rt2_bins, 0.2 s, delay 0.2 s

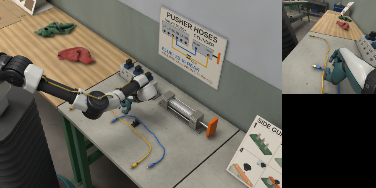R 292 -508 53, -31 31 -90, 70 71 0, 11, tips 17 29 106, 18 65 108, 6 44 74, -10 40 66, -21 39 60. Base. Camera -916 -917 1361, 71 18 -68, 24 -97 0

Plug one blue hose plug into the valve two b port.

0 123 133 112 129 128 133 226 128 128 128 128 128 128 128 128 128 128 128 128 128 128 128 128 128 128
